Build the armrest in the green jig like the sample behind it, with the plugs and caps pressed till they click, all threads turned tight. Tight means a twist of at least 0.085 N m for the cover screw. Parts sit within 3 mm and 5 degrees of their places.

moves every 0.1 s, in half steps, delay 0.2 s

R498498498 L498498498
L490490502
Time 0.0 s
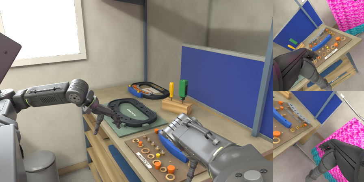C519 R547611376500600500587500549080t513490603i518589604m503590605r489590602l476588586e533551289 L470608438500600500413500451081t513510603i518411604m503410605r489410602l476412586e376577435

L478474507
L459454514
L445436522
L435426526e467514481
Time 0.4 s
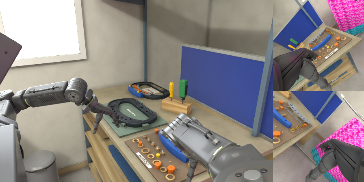C519 R547611376500600500587500549080t513490603i518589604m503590605r489590602l476588586e533551290 L468605440500600500413500451081t513510603i518411604m503410605r489410602l476412586e374579434

R500500496 L435424528e463490481
L441434524e463474481
R500500496 L451448518e467474483
L468466511500500500500
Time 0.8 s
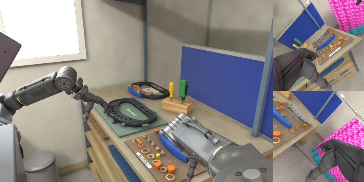C519 R547611376500600500587500549080t513490603i518589604m503590605r489590602l476588586e533551290 L458594444501600500413500450081t513510603i518411604m503410605r489410602l476412586e368580430

L482480505
hold
L496496500
hold
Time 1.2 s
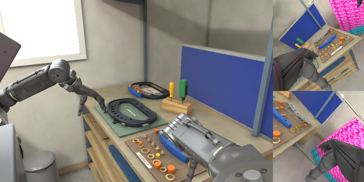C519 R547611376500600500587500549080t513490603i518589604m503590605r489590602l476588586e533551290 L454590446501600500413500450081t513510603i518411604m503410605r489410602l476412586e366578429

hold
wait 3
R500492498 L500492496
R500484498e500488502 L500482496e500484500
R500470498e500474502 L500470496e500470500
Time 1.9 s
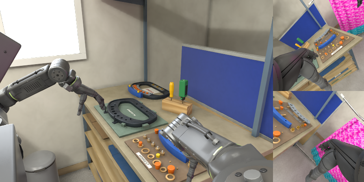C519 R547611376500600500587500549080t513490603i518589604m503590605r489590602l476588586e533551290 L454590446501600500413500450081t513510603i518411604m503410605r489410602l476412586e365578429

R498458496e500458502 L498458498e498456498
R498446496e500448500 L498446498e500446500
R498434496e500442500 L498434498e502442502
R498426498e498436500 L500426496e504436502
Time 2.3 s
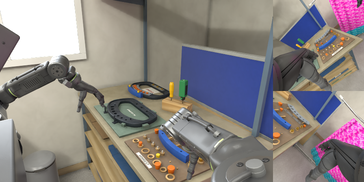C519 R547606376500600500587500549080t513490603i518589604m503590605r489590602l476588586e533546289 L454585446501600500413500450081t513510603i518411604m503410605r489410602l476412586e365573429

R500430498e498438500 L500428496e504438502
R500434498e500440502 L500434496e502438502
R500438496e500442502 L498438498e500442500
R498442496e500444502 L498442498e500444500
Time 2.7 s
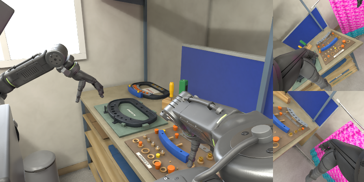C519 R547595376500600500587500549080t513490603i518589604m503590605r489590602l476588586e533536289 L454574446501600500413500450081t513510603i518411604m503410605r489410602l476412586e366563429

R498444496e500446502 L498444498e500446500
R498446498e500448502 L498446496e502448500
R500446498e500448502 L500446496e502448500
R500446498e500448502 L500446496e502448500
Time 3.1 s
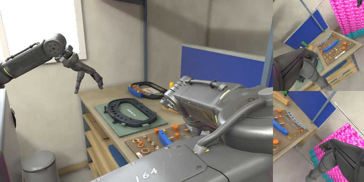C519 R547586376500600500587500549080t513490603i518589604m503590605r489590602l476588586e533528289 L454565446501600500413500450081t513510603i518411604m503410605r489410602l476412586e366554429

R500446496e500448502 L500446496e502448500
R498446496e500448502 L498446496e502448500
R498448496e500448502 L498446496e500448500
R498446496e500448502 L498444498e500446500
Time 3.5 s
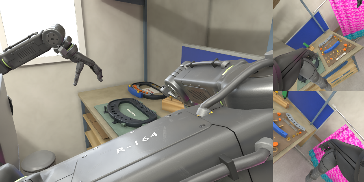C519 R547577376500600500587500549080t513490603i518589604m503590605r489590602l476588586e533519289 L454556446501600500413500450081t513510603i518411604m503410605r489410602l476412586e366546429

R500446498e502448502 L498444498e502448500
R500442498e500444502 L500440498e502444502
R500442498e500444502 L500442496e502444500
R498442496e500444502 L500440496e502444502
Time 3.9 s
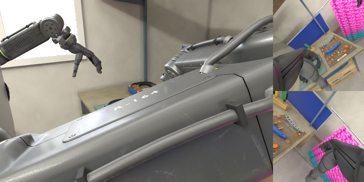C519 R547569376500600500587500549080t513490603i518589604m503590605r489590602l476588586e533511289 L454548446501600500413500450081t513510603i518411604m503410605r489410602l476412586e366538429

R498442496e500446502 L498442496e502446500
R498444496e500446502 L498442496e502446500
R498444496e500448502 L498444496e500448500
R498448496e500448502 L500448496e500448500
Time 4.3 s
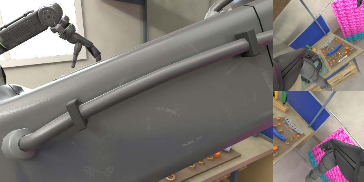C519 R547560376500600500587500549080t513490603i518589604m503590605r489590602l476588586e533502289 L454539446501600500413501450081t513510603i518411604m503410605r489410602l476412586e366529429

R500454496e502452502 L500454496e498450498
R500466496e502460504 L500464498e496458498
R500478498
hold
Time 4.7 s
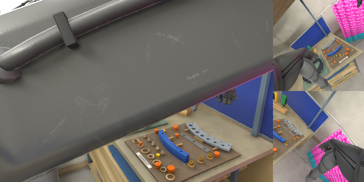C519 R547554376500600500587500549080t513490603i518589604m503590605r489590602l476588586e533495289 L454533446501600500413500450081t513510603i518411604m503410605r489410602l476412586e366521429

L498494496
hold
hold
R498498496 B501501500
B503504502
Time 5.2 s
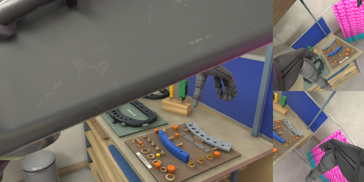C519 R547553376500600500587500549080t513490603i518589604m503590605r489590602l476588586e533493290 L454532446501600500413500450081t513510603i518411604m503410605r489410602l476412586e365520429

B507509505
B512515509
B516522512
B520528514
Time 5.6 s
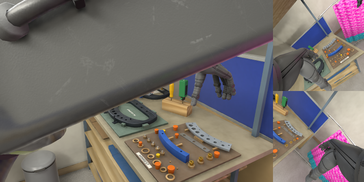C519 R547553383500600500586500551080t513490603i518589604m503590605r489590602l476588586e534493295 L453531451501600500414501449081t513510603i518411604m503410605r489410602l476412586e365520432

B524533517
B528537520
B531541523
B534546524
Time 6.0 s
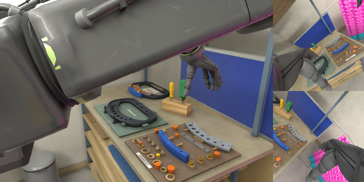C519 R545553404500600500584500554080t513490603i518589604m503590605r489590602l476588586e537493317 L448532468501600500416500445081t513510603i518411604m503410605r489410602l476412586e361520445

B536550526
B539554528
B541556530
B543559531
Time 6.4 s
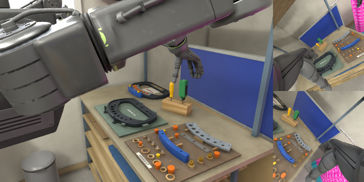C519 R540553442500600500579500561080t513490603i518589604m503590605r489590602l476588586e538493350 L438532498501600500421500438081t513510603i518411604m503410605r489410602l476412586e353520465

R498498498 B543560532
B544562533
B545562533
B545562533
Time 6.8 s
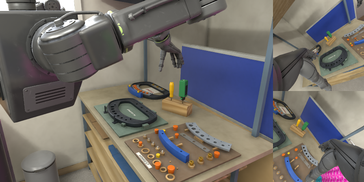C519 R531553478500600500574500568080t513490603i518589604m503590605r489590602l476588586e537493391 L425532526501600500427500432081t513510603i518411604m503410605r489410602l476412586e342520489

B544561532
B543560531
B543558531
L500496494502500500500 B541556530
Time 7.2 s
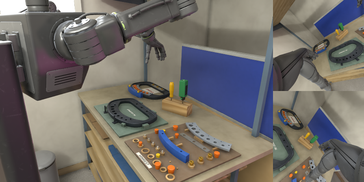C519 R518553519500600500567500574080t513490603i518589604m503590605r489590602l476588586e532493432 L408532556501600500433500426081t513510603i518411604m503410605r489410602l476412586e329520512

B538553528
B536550526
B533545524
B530541522
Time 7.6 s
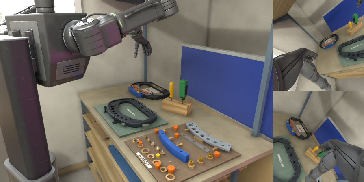C519 R503553554500600500561500579080t513490603i518589604m503590605r489590602l476588586e525493468 L390532582501600500439501420081t513510603i518411604m503410605r489410602l476412586e315520531

B527536519
B524532517
L502498494 B520526514
B515520511
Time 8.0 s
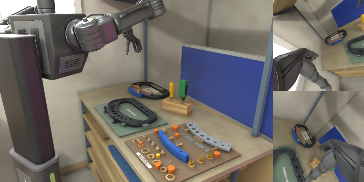C519 R490553580500600500556500583080t513490603i518589604m503590605r489590602l476588586e518493493 L376532600501600500445501417081t513510603i518411604m503410605r489410602l476412586e305520544

B511514508
B506509505
hold
hold
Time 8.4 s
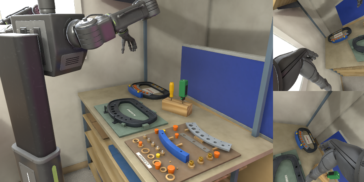C519 R485553588500600500554500584080t513490603i518589604m503590605r489590602l476588586e514493504 L371532606501600500446501416081t513510603i518411604m503410605r489410602l476412586e300520549

hold
hold
hold
hold
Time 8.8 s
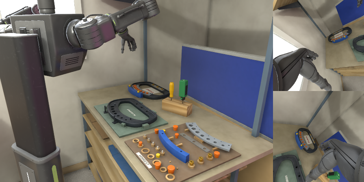C519 R486553587500600500554500584080t513490603i518589604m503590605r489590602l476588586e514493504 L371532605500600501446501416081t513510603i518411604m503410605r489410602l476412586e300520549

hold
hold
hold
hold
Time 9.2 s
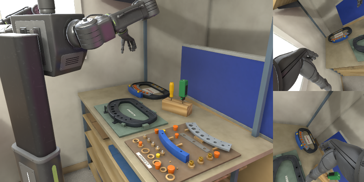C519 R485553587500600500554500584080t513490603i518589604m503590605r489590602l476588586e514493504 L371532606501600500446501416081t513510603i518411604m503410605r489410602l476412586e300520549

Rr500497501
Ri501500500m501500500r500480500l501490505
Ri502500500r501451484l504464503
Rm502500500r502448462l506446484
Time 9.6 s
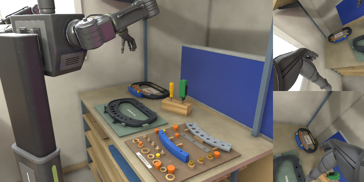C519 R486553587500600500554500584080t513490603i518589604m503590605r489585603l476586587e514493504 L371532606501600501446501416081t513510603i518411604m503410605r489410602l476412586e300520549

Rr502465456l505456462
Rr501488470
Rr501499489l501497479
Rr500500498l500501493
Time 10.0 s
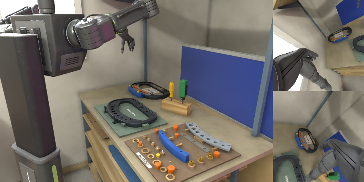C519 R486553587500600500554500584080t513490603i520589604m505590605r491533561l482532558e514493504 L371532606501600501446501416081t513510603i518411604m503410605r489410602l476412586e300520549

R504502492t500503501i500493501m500496500r500501496l500501496
R519512477500502500500t500505501m500495500
R540526455500506500500m500495500
R563542430500510500500t500505501m500495500
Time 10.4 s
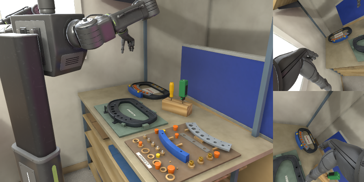C519 R486553587500600500554500584080t513492604i520583605m505587605r491534557l482533551e514493504 L371532606501600500446501416081t513510603i518411604m503410605r489410602l476412586e300520549

R581554413500512500500t500507501i500497500e555522428
R592560401500514500500t500501500i500499500m500499500e557526416
R596566396500514500500t500505501i500497500m500497500e558530404
R596568394500516500500t500499499i500502500m500499500e554536400
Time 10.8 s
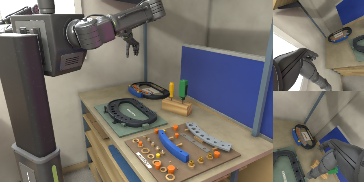C519 R497561575500600500559500581070t513498605i520580605m505582605r491534556l482533550e522496493 L371532606501600501446501416081t513510603i518411604m503410605r489410602l476412586e300520549

R596568394500516500500e548540396
R596568394500516500500m500501500e542542392
R596570394500514500500e534542391
R596572394498514500500e528550389
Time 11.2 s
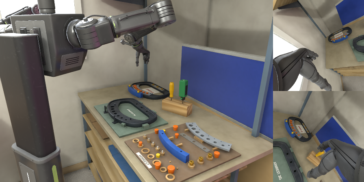C519 R512571560500600501565500576071t513498604i520582605m505581605r491534556l482533550e530502477 L371532606501600500446501416081t513510603i518411604m503410605r489410602l476412586e300520549

R596574394498514500500e520560389
R596574394498516500500
R596574396500516500500
R596574396500516500500
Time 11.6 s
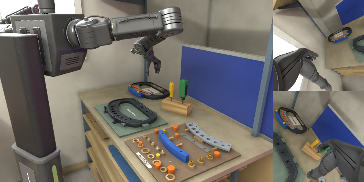C519 R529584542499600500572500570072t513497604i520582605m505582605r491534556l482533550e534511460 L371532606501600500446501416081t513510603i518411604m503410605r489410602l476412586e300520549

R596576396500516500500
R594576395500514498500
R594578397500514498500
R594578397500514498500
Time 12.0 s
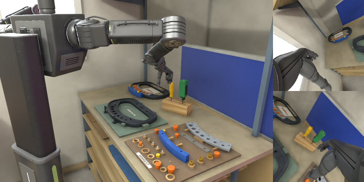C519 R542594528499600500576500565072t513497604i520582605m505582605r491534556l482533550e534517445 L371532606501600501446501416081t513510603i518411604m503410605r489410602l476412586e300520549

R594578397500514500500e484530447
R594578397500514500500
R592580397500514500500
R592580397500514498500
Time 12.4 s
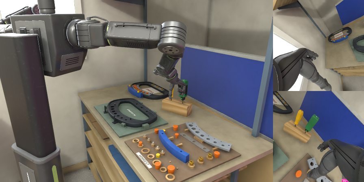C519 R556606513499600500581501559072t513497604i520582605m505582605r491534556l482533550e531522436 L371532606501600501446501416081t513510603i518411604m503410605r489410602l476412586e300520549

R592582399500514498500
R592582399498514498500
R590580401498514498500
R584578407500512500500
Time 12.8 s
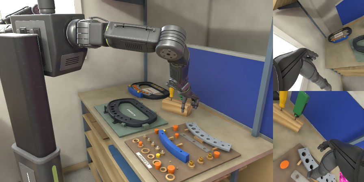C519 R572621496499600500585500552072t513497604i520582605m505582605r491534556l482533550e530525434 L371532605501600501446501416081t513510603i518411604m503410605r489410602l476412586e300520549

R575574417500512498500
R554570440500510500500
R533560461
R513540482
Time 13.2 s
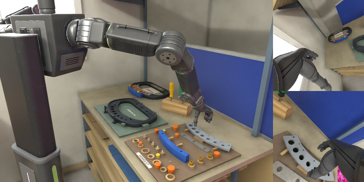C519 R584633484499600500588501547072t513497604i520582605m505582605r491534556l482533550e531530437 L371532605500600501446501416081t513510603i518411604m503410605r489410602l476412586e300520549

R504520492500502498500
R500506498
hold
hold
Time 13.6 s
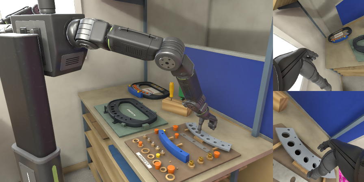C519 R585637483500600500589500546072t513497604i520582605m505582605r491534556l482533550e530535440 L371532606500600501446501416081t513510603i518411604m503410605r489410602l476412586e300520549

hold
hold
hold
R496498498
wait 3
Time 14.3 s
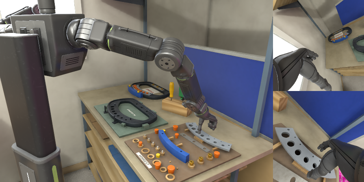C519 R585637483500600500589500546072t513497604i520582605m505582605r491534556l482533550e530535439 L371532606500600501446501416081t513510603i518411604m503410605r489410602l476412586e300520549

hold
R498516508
R495532516
R493542518
R495542516
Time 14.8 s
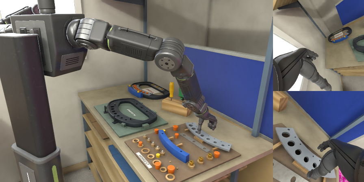C519 R585637483500600500589500546072t513497604i520582605m505582605r491534556l482533550e530536441 L371532605500600501446501416081t513510603i518411604m503410605r489410602l476412586e300520549

R496538510
R496532506
R498520502
R498512500
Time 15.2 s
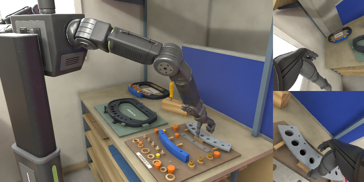C519 R584644486500600500589500546072t513497604i520582605m505582605r491534556l482533550e529542444 L371532606500600501446501416081t513510603i518411604m503410605r489410602l476412586e300520549

hold
hold
hold
hold
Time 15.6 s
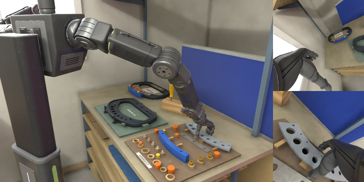C519 R584646486500600500589500546072t513497604i520582605m505582605r491534556l482533550e529544445 L371532606500600501446501416081t513510603i518411604m503410605r489410602l476412586e300520549

Rt500507500i500495500m500495500
hold
Rt500507500m500495500
Rt500507500i500495500m500495500
Rt500507500i500495500m500495500
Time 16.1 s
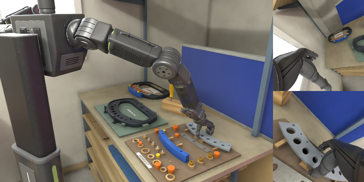C519 R584646486500600500589500546061t513503604i520577605m505577605r491534556l482533550e529544445 L371532605500600501446501416081t513510603i518411604m503410605r489410602l476412586e300520549

Rt500506500i500495500m500495500
Rt500501500i500495500m500499500
Rt500506500i500498500m500497500
Rt501518498i500493500m500492499r500500498l500500498
Rt502530495i499488500m500487498
Rt502532493i499485499m500485497r500500497l501500498
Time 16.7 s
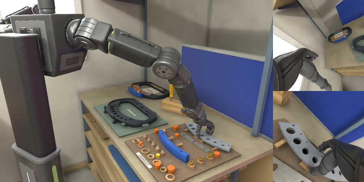C519 R584646486500600500589500546052t513508604i520573605m505573605r492534555l482533549e529544445 L371532605500600501446501416081t513510603i518411604m503410605r489410602l476412586e300520549

Rt502533493i499484499m500484497l501500498
Rr500500498
Rt502532492r500500498l500500498
Ri499485498m499485497r500500498l500500498
hold
Rr500500498l500501498
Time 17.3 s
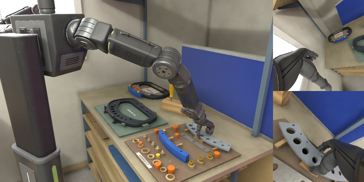C519 R584646486500600500589500546050t513509605i520571606m506572605r492533551l482533546e529544445 L371532606500600501446501416081t513510603i518411604m503410605r489410602l476412586e300520549

R498486500
R498462500e512460492
R482440509r500501498l500501498e515440479
R455430524e513434468
R422434545
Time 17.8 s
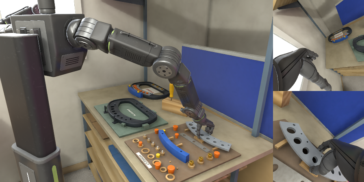C519 R584644486500600500589500546050t513509604i519572605m505572605r492533549l482534544e530539444 L371532606500600501446501416081t513510603i518411604m503410605r489410602l476412586e300520549

R398446560
R385456570
R379464576r500501499
R377470579
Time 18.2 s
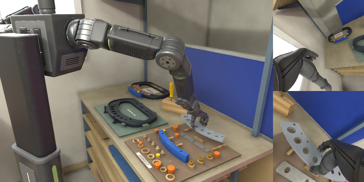C519 R573634493500600500589500546050t513509604i519572605m505572605r492534548l482535543e531532439 L371532605500600501446501416081t513510603i518411604m503410605r489410602l476412586e300520549

R375476579e505506528
R373482579e506512544
R373486579e506520558
R373490579e503528568
